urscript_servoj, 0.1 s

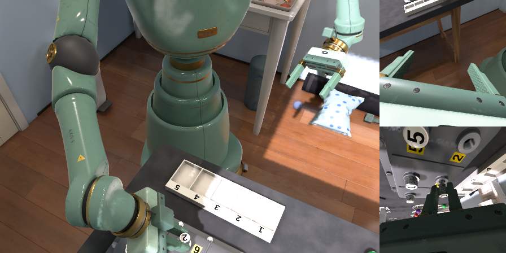R joints 58 24 -30 39 -133 91 72, 626 -268 66, 17 57 -80, -95 30 1, 19. L joints -10 58 -21 111 121 -38 83, 350 220 55, 35 -79 -49, -91 -18 -37, 110. Torso joints 323. Camera 870 -351 670, -62 26 -74, 38 92 0
servoj([1.0142, 0.4268, -0.5179, 0.6823, -2.3185, 1.5914, 1.2613]) # right
rq_move(211) # right
servoj([-0.1797, 1.0158, -0.3579, 1.9407, 2.1054, -0.6673, 1.4401]) # left
rq_move(0) # left
set_torso([0.323])

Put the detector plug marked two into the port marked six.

servoj([1.0168, 0.4144, -0.5161, 0.6439, -2.3125, 1.5721, 1.2409]) # right
rq_move(255) # right
